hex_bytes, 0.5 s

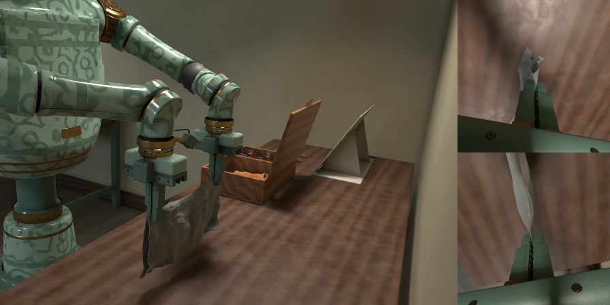R -121 331 694, 0 100 -1, 89 0 -46, 2. L -10 331 906, 0 100 -2, 89 -1 -45, 2. Base. Camera 516, 2 28 96, 100 -7 0

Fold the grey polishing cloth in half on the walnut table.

803844822800800800FB07FB843820800800800F8F800800800
